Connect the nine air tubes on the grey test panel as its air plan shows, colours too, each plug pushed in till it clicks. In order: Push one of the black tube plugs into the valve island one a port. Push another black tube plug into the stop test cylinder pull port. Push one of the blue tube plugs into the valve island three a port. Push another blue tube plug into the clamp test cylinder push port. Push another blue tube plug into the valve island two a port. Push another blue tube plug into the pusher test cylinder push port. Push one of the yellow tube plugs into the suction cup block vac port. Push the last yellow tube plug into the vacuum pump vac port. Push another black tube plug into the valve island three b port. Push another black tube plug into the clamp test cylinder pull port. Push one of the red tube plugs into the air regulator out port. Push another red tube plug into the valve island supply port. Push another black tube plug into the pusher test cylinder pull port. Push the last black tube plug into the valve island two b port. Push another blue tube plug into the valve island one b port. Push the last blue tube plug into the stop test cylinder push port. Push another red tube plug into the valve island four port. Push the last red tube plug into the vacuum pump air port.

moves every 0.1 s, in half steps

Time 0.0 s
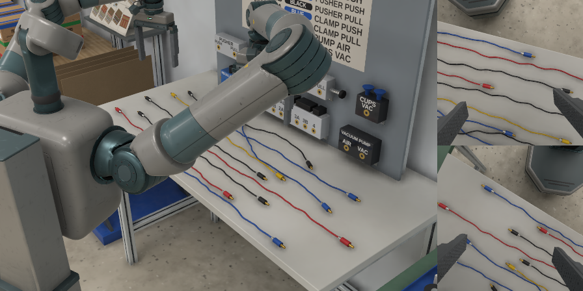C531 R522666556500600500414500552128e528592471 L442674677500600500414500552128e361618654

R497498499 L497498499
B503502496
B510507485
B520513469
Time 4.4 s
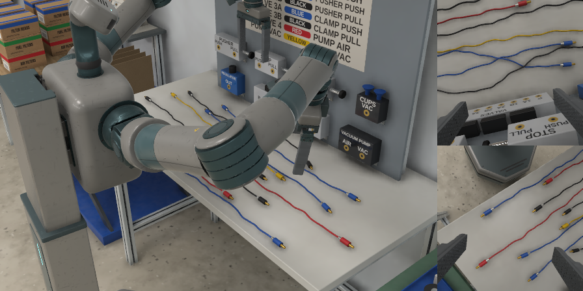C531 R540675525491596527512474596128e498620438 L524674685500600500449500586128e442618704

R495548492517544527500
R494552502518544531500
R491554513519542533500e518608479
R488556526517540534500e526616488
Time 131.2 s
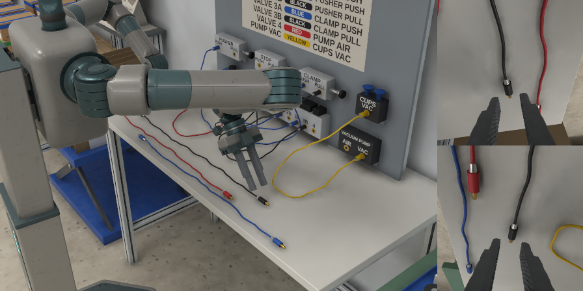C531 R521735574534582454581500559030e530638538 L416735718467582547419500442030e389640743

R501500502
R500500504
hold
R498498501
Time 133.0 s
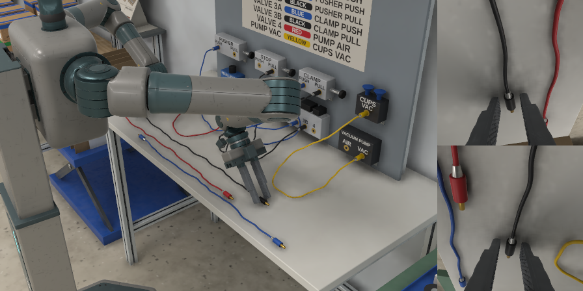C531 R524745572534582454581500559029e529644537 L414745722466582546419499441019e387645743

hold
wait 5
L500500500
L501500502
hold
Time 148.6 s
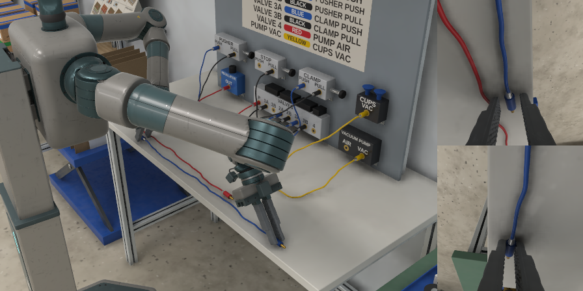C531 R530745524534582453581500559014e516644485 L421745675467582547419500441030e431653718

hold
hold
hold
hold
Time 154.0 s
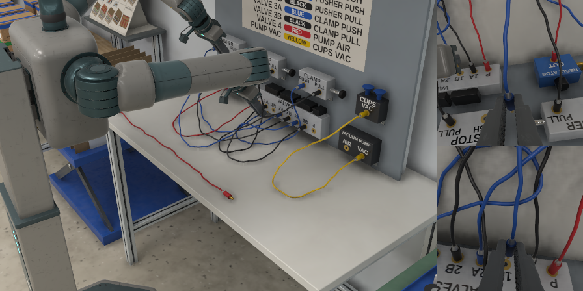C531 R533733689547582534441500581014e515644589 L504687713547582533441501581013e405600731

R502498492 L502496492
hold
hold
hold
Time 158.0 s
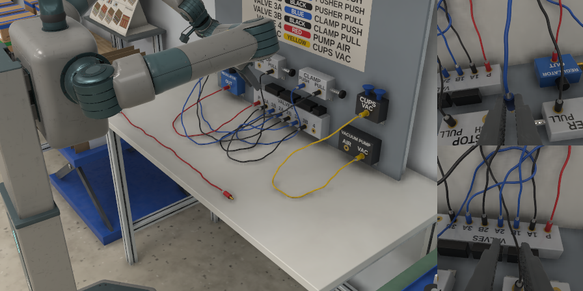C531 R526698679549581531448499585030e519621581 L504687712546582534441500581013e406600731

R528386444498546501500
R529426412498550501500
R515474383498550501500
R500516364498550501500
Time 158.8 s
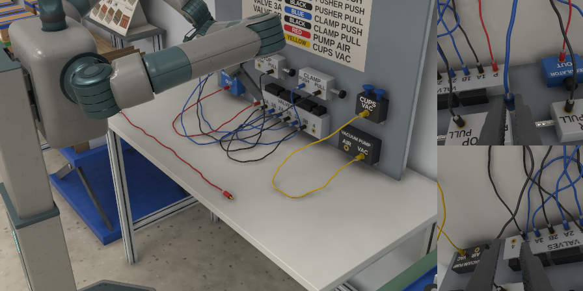C531 R527695647558582503496499600030e522615571 L507688708546582534441500581013e410601729

R472578375498546501500 L574538460e581526460
R471574385498538501500 L576532492e564532470
R475558414498526501500 L561520513e541528483
R483534447500516500500 L536510515e520522494
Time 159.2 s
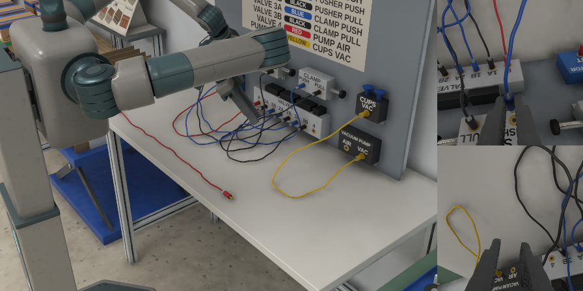C531 R523708627556582489520499598030e524622567 L520694705546582534441500581013e421604723

Le511510495
hold
hold
hold
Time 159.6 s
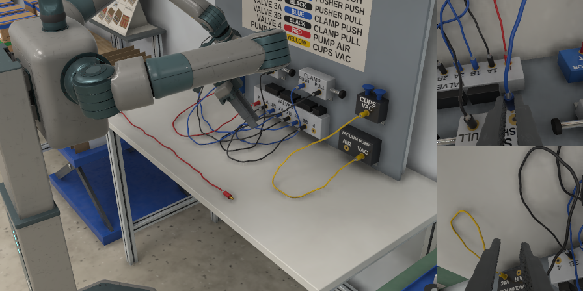C531 R522709626556582488522499598030e525623566 L521694706546582534441500581013e422605723

hold
hold
R496500500 L497498499
hold
hold
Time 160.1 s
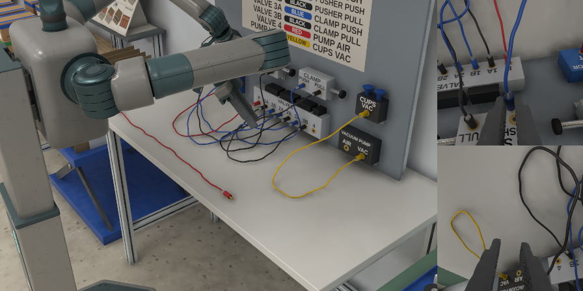C531 R522709626556582488522499598030e525624566 L521694706546582534441500581013e422605723

R497498499
hold
hold
L510496508500502500500
L521496518
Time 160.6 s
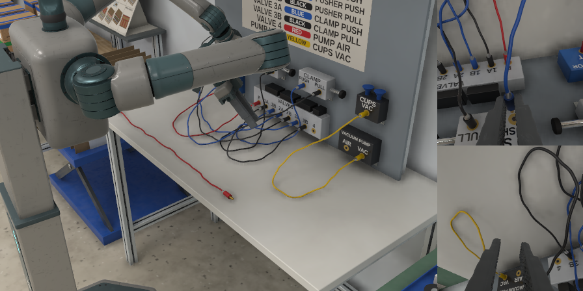C531 R522709626556582488522499598030e525624566 L522694706546582533441500581013e422605723

L526496521498502501500
L525498520
L522496516
L521498515
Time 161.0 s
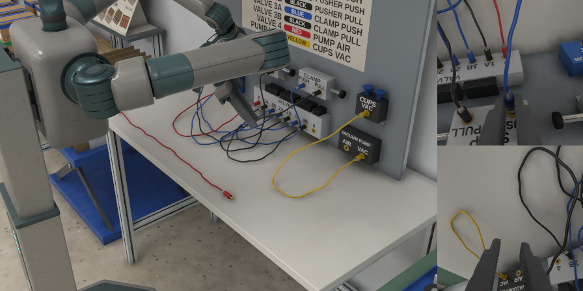C531 R522709626556582488522499598030e525624566 L526694710546583532442500581013e423606722

L526496519
L531498523502500499500
L530498521
hold
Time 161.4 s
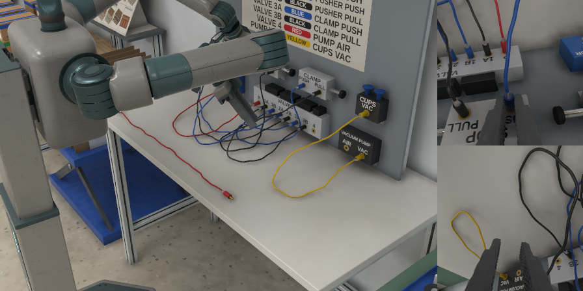C531 R521709626556582488522499598030e525624566 L529694712545584532442500582014e425608721

L506498506
L496498498
L493498497
hold
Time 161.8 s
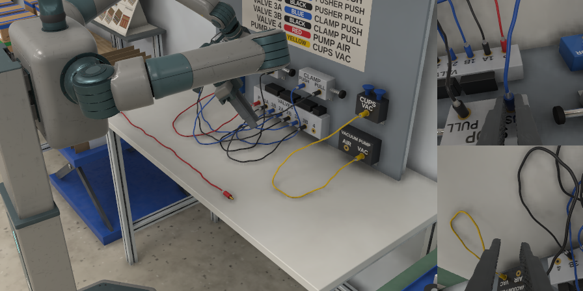C531 R522709626556582488522499598030e525624566 L529694712546583533442500581013e425608721

L495496496
hold
hold
hold
L495496496500500500511
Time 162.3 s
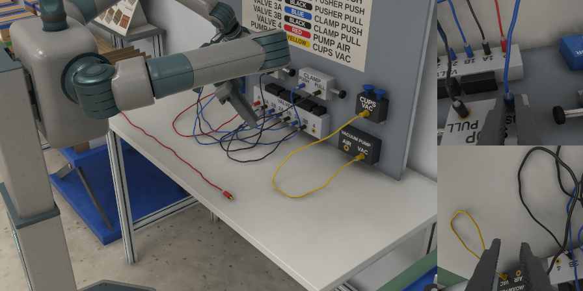C531 R522709626556582488522499598030e525624566 L529694712546582533442500582013e425607722

hold
hold
hold
R496502493 L486486493
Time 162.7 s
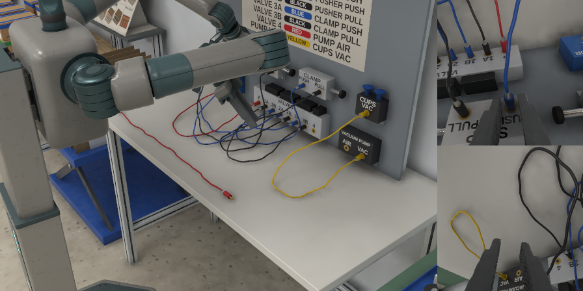C531 R522709626556582488522499598030e525624566 L529694712546583533442500582024e424607722

R490506485500502500500 L463466483
R482512471500506500500 L434446486500496500505
R474514460500512500500 L403438501500490500500e434450526
R470518453500516500500e502514496 L380450525500478500500
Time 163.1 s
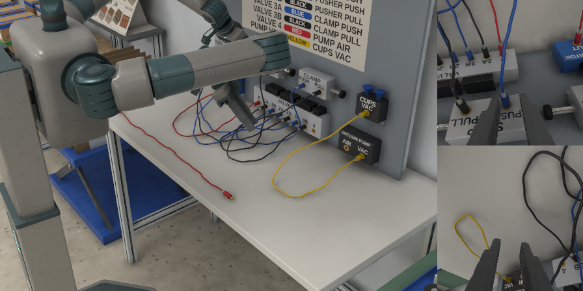C531 R520711623556582486525499597030e525625565 L521688710546582533441500581029e418602724

R470518453499520498500e498498508 L366476543500466500500
R471520455498522501500e496490512 L359504551500456500500
R471520455498524501500 L358526549501450502500
R472520454498524501500 L355540541501448502500
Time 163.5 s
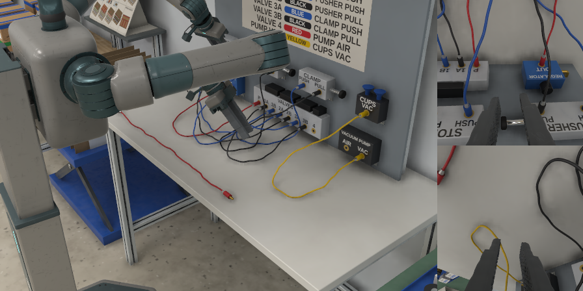C531 R515714616554582480536500593030e525624567 L499686717539582542426501567029e406598730

R471520452500524500500 L354546532501448502500
R471518452500524500500e502514499 L352550524501448502500
R470518450500524500500e500500507 L352552522501448502500e457554533
R470518453500524500500e497494509 L353556519501446502500e458562534
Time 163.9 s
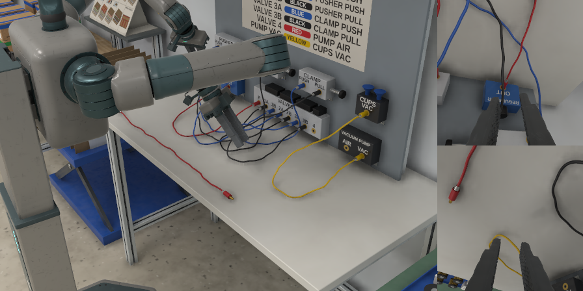C531 R511717608551582473548500588030e525627567 L476694722525582551410500543029e398602735

R470520453500524500500e497502507 L352556517501446502500
R470520453500524500500 L353558516501446502500
R471520452500524500500 L353558512501448502500
R471520452500524500500 L353558509501448502500
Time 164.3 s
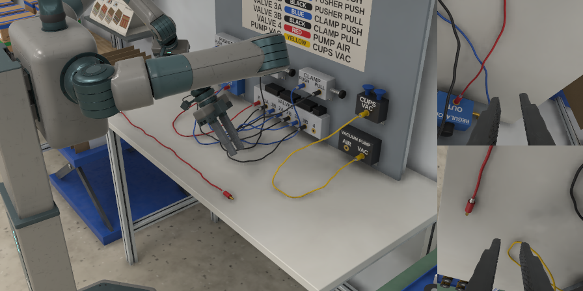C531 R506721601547582466559499581030e525627567 L453703725509582556401500515029e391612740

R471520452500524500500 L353558509501448502500
R470522453500524500500 L353558509501448502500
R471522455500524500500 L355558508500448500500e443548518
R472526456500524500500 L355558508500448500500
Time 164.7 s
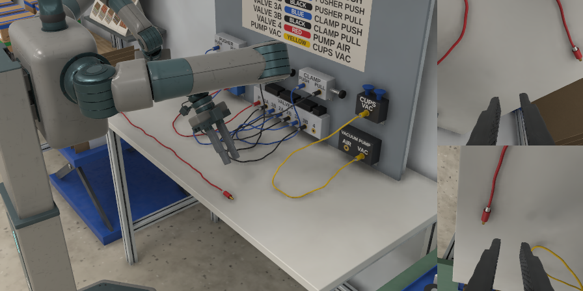C531 R502724594542582461569499572030e526632565 L429713727493582557401500487029e381620744

R472528456498524501500 L356556505500448500500
R473532458498524501500 L358560506501448502500
R475538461500522500500 L360564504501448502500
R478540466500518500500e502528492 L373572503501452502500e419570507
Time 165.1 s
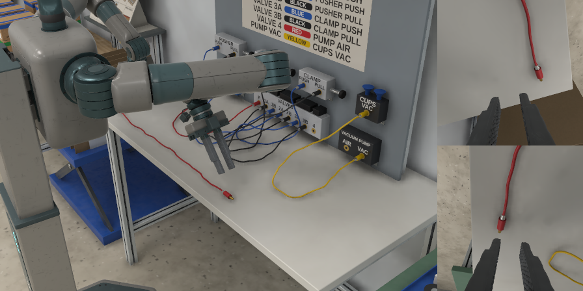C531 R498729588537582455577500564030e526638563 L409722728479582553407501462029e369629746

R483540473501512502500e501532490 L394580502501460502500
R488530482501508502500 L425568501500474500500
R492520488 L458544501500486500500
L483518499
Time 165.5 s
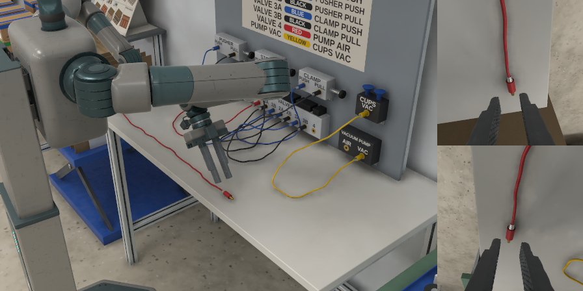C531 R495735584533582453582500558030e526642562 L393734729468582548418500443029e359638746

hold
hold
R499498498
R501502497 L499502498
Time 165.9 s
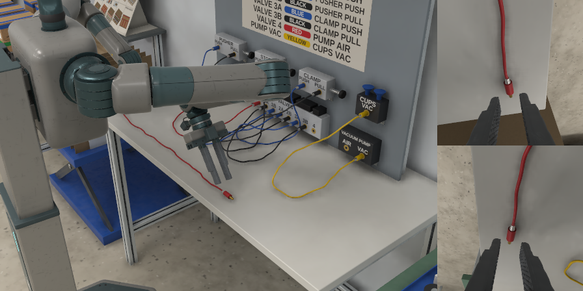C531 R495735584533582453582500557030e526642562 L392735729467582547418500443029e359638746

R505520490 L495520503e494520499
R511542481 L492542510500498500500e493534497
R514554477499500498500 L487554513
R513550480 L490550514
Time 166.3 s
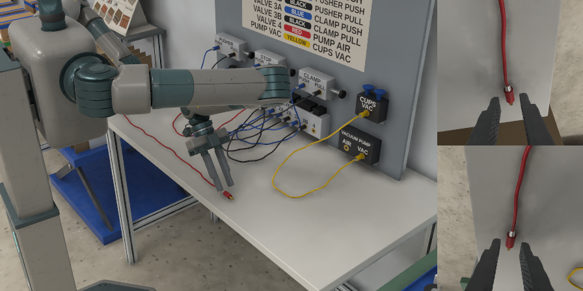C531 R497742582533582453582500557030e526646560 L391742731466582547419500442029e358642746

R507536486 L491534508
L495518503
R500508496
hold
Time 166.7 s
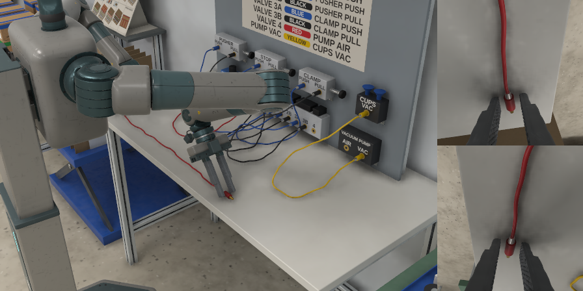C531 R497745581533581453582500557030e526649559 L390745732467582547419500442029e357644746

hold
hold
R501498497500500500470 L501498497500500500470
hold
hold
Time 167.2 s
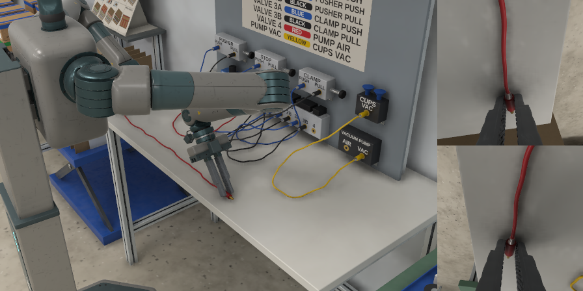C531 R498745581533581453582500557014e526649559 L390745732467582547419500442013e357644746

hold
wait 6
R503478505 L516466495
R509456518501498502500 L537436491500502500500
R521430529503490501500 L565408482500512500500
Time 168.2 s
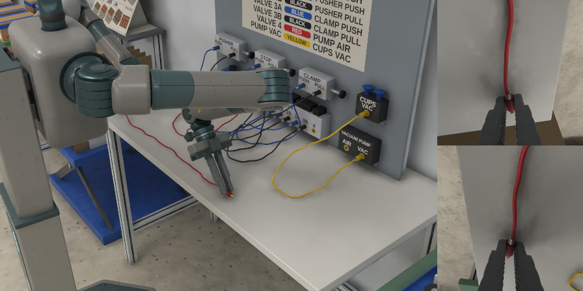C531 R498743582533581453582500558013e526647559 L392742732467582547418500442013e358643746

R534416538500482500500 L581398471500520500500
R547410539500474500500 L595398460501528502500
R557410540499468498500e503446498 L602402451501532502500e602452496
R566412536500464500500e502412484 L607410445501534502500e615450490
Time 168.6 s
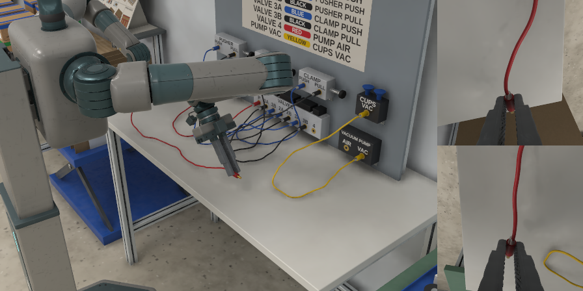C531 R503731587538582456576500565013e527636559 L404728728472582550413500451013e368636746

R573416532500462500500 L611416440500534500500e618450484
R578418528502460499500 L614420436500534500500e619448478
R578420528502462499500 L613422435500534500500e617444472
R578422528502460499500 L614422434500536500500e620422461
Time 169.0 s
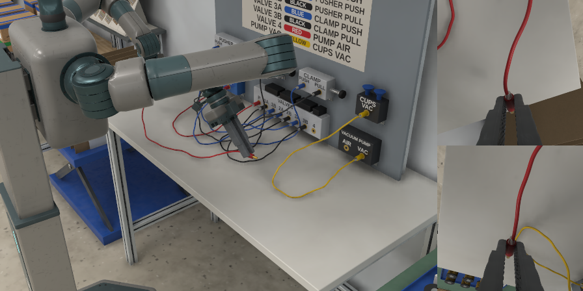C531 R517716594547582467558500582013e527621554 L425713717483582555404500471013e387628743

R579422530500462500500 L614424434500536500500e618418450
R581422529499460498500 L616426432500534500500
R581422529501462497500 L615428431500534500500
R579422530502460499500 L615432428499534498500e595430437
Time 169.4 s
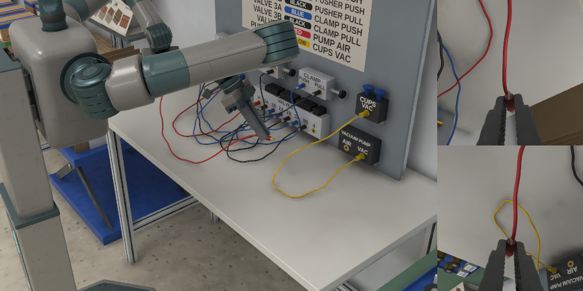C531 R530704599553582477539500592013e527611545 L444701707494582557400499490013e405616735

R579422530502462499500 L617436427499536498500e590420430
R580424532500462500500 L619440423501536497500e587426428
R583426530500462500500 L620446420500536500500e582444428
R586432530500460500500 L622454419500536500500
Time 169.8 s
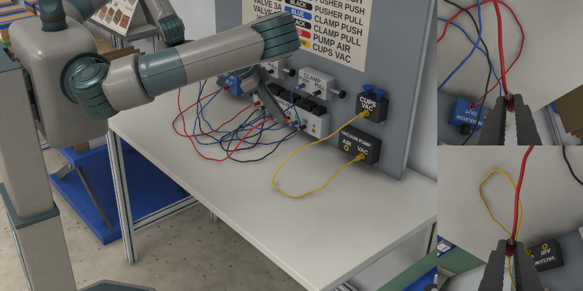C531 R543692604556582489519500598013e525604535 L463692695506582557401500510013e420604724

R589436531502460499500 L621460418500536500500
R592448529501460497500 L621466415499536498500
R597462525501462497500 L620470413499536498500
R593496519501460497500 L622476412499534498500
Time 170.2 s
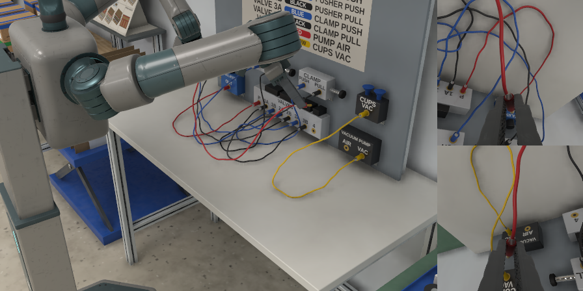C531 R558684608557582502497500600013e524601527 L483686682516582555404499529013e432600713

R583530511502460499500 L621484410499536498500e566498429
R560566501502460499500 L620490409501536497500
R541588493502462499500e509558463 L618498407501536497500
R524602489502462499500 L617502405499536498500
